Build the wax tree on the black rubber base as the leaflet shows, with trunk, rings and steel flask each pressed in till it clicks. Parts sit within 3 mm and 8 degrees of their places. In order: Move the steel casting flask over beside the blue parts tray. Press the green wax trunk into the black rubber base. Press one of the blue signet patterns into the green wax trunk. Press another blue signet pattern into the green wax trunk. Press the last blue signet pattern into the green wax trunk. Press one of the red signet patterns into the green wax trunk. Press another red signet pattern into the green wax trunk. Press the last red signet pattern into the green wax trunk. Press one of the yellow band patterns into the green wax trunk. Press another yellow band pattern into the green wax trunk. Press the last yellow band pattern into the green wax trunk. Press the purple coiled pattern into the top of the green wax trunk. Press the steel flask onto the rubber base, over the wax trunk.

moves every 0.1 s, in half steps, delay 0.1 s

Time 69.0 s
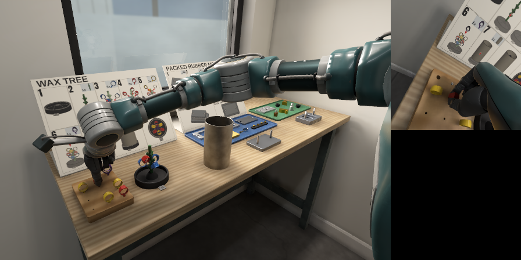C524 R438591371498600501449498586000t515539624i517551625m507544573r490540565l479539559e527526384

Ri502488495m500500497r500500497
Rm500500497r500500497l501500497
Rm500500497r500500497
Rm500500497r500500497l500500498
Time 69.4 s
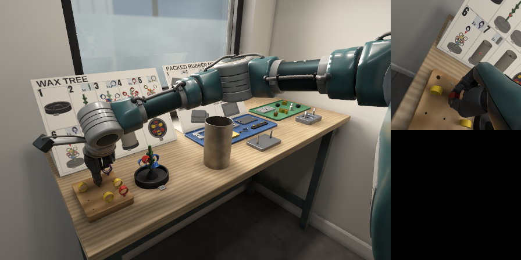C524 R438591371498600501449498586000t515540623i517551625m507544569r490540562l479539555e527526384

R502484499m500500497r500501497l500500498
R504458502497500500500m500500497l500500498e499474508
R512446513490500493500m500500497r500501498l500501498
R527458532480500483500m500500497r500501498
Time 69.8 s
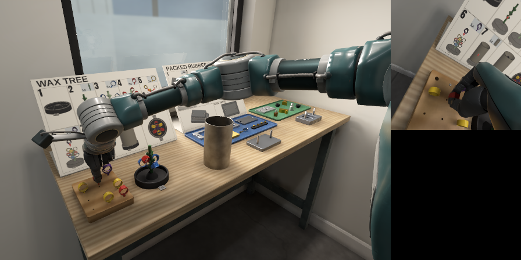C524 R439586372498600500449499586000t515540623i517551625m507544566r490541558l479539553e528522386

R536474545472500476500m500501498
R540482550471500474500r500501499l500501499
R539484548471498474500m500501499
R537486547471498474500t502511496r499501499l500501499
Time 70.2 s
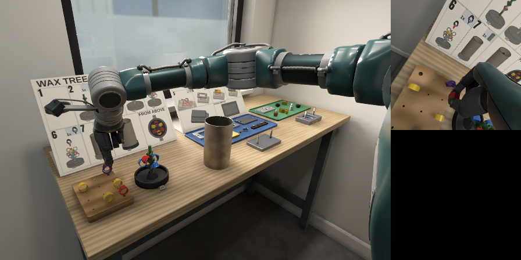C524 R447581381514597481451524584000t515540623i517551625m507545563r490542557l478541551e534520392

R539486546470500473500r499501499
R540486547471500474500l500501500
R540486547471498474500
R540488547471498474500
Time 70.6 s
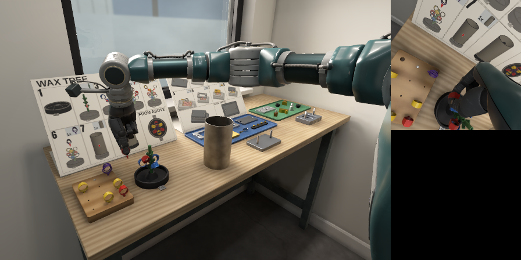C524 R456577391532586461457550575000t515540623i517551625m507545563r490543556l478542551e535520393

R540498533475500476500
R540514510482500483500e497504500
R531518494490500490500e508508504
R516508495
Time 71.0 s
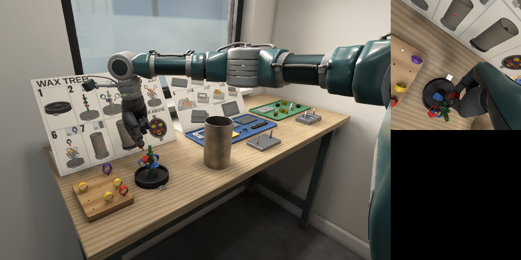C524 R464578396544573447465568565000t515540623i517551625m507545563r490543556l478542551e536521394

hold
hold
R502506493500498503500
R504514492498496507500
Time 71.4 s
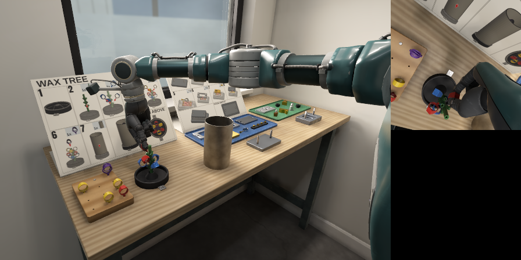C524 R465579395544572447466568565000t515540623i517551625m507545563r490543556l478542551e536522394

R507516490
R509514488
R506508491501500502500i502488495
hold
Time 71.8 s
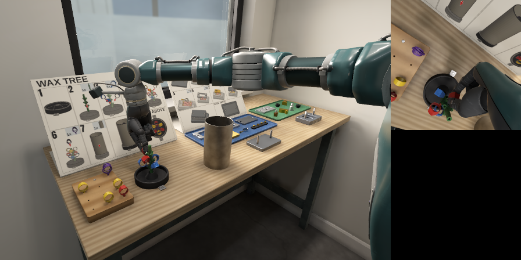C524 R467582394543573447463568563000t515540623i517551625m507545563r490543556l478542551e539524396

hold
R502502493
R506506491
hold
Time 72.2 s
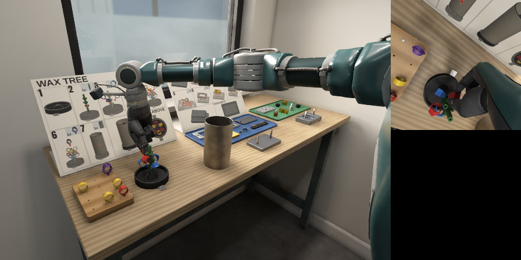C524 R467583393542573447462568563000t515540623i517550625m507545563r490543556l478542551e539524396

hold
R502502493
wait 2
R502500496
R500498497
hold
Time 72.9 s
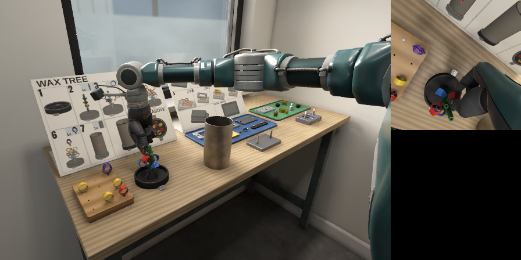C524 R467583393542573447462568563000t515539623i517550625m507545563r490543556l478542551e539524396

hold
Rt501508497i502491496
R502500496t500503499i500497499
Rt500499500i500501500
Rt500499500
Rt500498500i500502500
Rt500498500i499503500
R499500498t500493500i499509500m500500502r500499501l500499501
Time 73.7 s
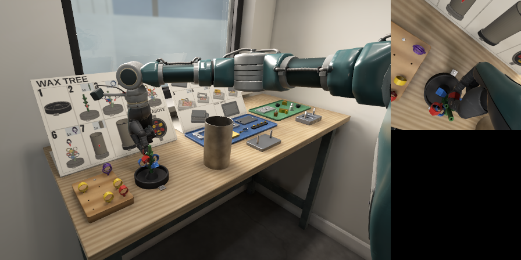C524 R467583393542573447462568563000t515538623i517552625m507545563r490543556l478542551e539524396

R496498501t500490501i498512500m500501504r501497503l500500503
R492486506t500489501i499508501m500499505r500498506l500499504
R487472510t500490502m500498507r500499504l501498506
R481466504508500507500t501492501r500500503
